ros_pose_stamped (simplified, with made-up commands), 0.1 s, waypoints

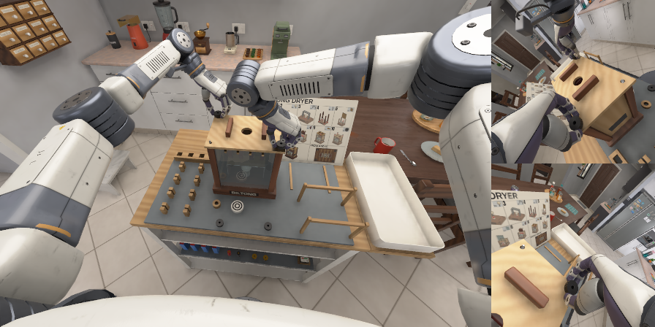R 540 -54 309, 1 0 -100, 17 -99 0, 20, tips 14 29 124, 24 64 125, 6 65 125, -10 43 56, -22 42 51. L 676 166 309, 0 -1 -100, 17 98 -1, 19, tips 15 -30 124, 23 -65 125, 6 -63 124, -11 -43 56, -22 -42 51. Base. Head 6 50. Camera 128 8 692, 64 7 -76, 11 -99 0
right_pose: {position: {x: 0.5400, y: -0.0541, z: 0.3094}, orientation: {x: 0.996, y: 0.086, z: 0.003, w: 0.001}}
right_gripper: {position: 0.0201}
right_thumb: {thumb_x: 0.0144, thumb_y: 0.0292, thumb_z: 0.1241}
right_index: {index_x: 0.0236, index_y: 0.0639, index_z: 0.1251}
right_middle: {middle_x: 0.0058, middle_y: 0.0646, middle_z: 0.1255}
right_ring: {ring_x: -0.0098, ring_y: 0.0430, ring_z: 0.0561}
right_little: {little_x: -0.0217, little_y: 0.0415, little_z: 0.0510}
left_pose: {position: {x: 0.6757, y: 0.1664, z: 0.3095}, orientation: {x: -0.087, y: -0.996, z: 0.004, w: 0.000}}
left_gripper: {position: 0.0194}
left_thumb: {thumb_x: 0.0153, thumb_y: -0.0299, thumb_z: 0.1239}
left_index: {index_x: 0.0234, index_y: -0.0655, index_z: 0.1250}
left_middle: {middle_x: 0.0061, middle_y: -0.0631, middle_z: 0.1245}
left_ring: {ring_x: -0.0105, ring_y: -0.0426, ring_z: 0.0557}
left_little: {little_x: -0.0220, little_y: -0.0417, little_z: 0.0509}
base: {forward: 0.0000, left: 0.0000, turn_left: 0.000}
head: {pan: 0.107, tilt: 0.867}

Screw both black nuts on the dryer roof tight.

right_pose: {position: {x: 0.5386, y: -0.0536, z: 0.3104}, orientation: {x: 0.996, y: 0.089, z: 0.003, w: 0.001}}
right_gripper: {position: 0.0046}
right_thumb: {thumb_x: 0.0164, thumb_y: 0.0481, thumb_z: 0.1181}
right_index: {index_x: 0.0226, index_y: 0.0558, index_z: 0.1222}
right_middle: {middle_x: 0.0057, middle_y: 0.0546, middle_z: 0.1215}
right_ring: {ring_x: -0.0100, ring_y: 0.0425, ring_z: 0.0557}
right_little: {little_x: -0.0211, little_y: 0.0407, little_z: 0.0526}
left_pose: {position: {x: 0.6752, y: 0.1674, z: 0.3105}, orientation: {x: -0.086, y: -0.996, z: 0.001, w: 0.000}}
left_gripper: {position: 0.0045}
left_thumb: {thumb_x: 0.0144, thumb_y: -0.0440, thumb_z: 0.1199}
left_index: {index_x: 0.0224, index_y: -0.0565, index_z: 0.1230}
left_middle: {middle_x: 0.0061, middle_y: -0.0582, middle_z: 0.1225}
left_ring: {ring_x: -0.0107, ring_y: -0.0427, ring_z: 0.0555}
left_little: {little_x: -0.0213, little_y: -0.0408, little_z: 0.0518}
base: {forward: 0.0000, left: 0.0001, turn_left: 0.000}
head: {pan: 0.119, tilt: 0.864}
